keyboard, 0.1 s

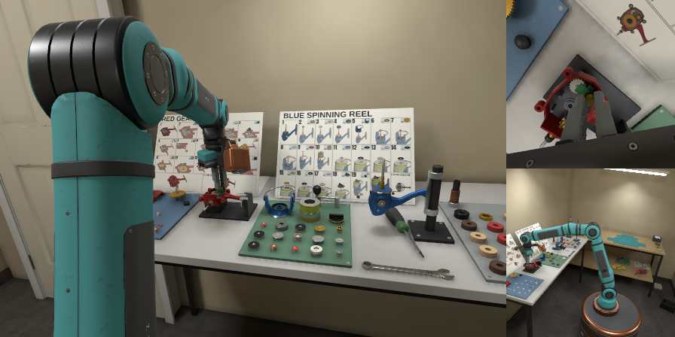R -130 360 894, 0 100 0, 79 0 62, 11. Base. Camera 430, -2 33 94, 100 7 0

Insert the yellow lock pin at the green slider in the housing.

> f1 x2
